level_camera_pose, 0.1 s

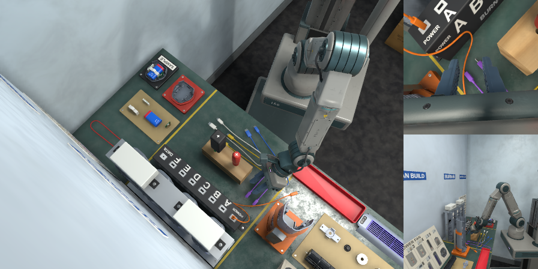R 121 1239 256, -59 75 -30, -13 28 95, 32. Camera 1351, -5 94 34, 100 5 0
R530810314441575470487528595032

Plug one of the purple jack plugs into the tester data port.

R532813315440573468472518594032
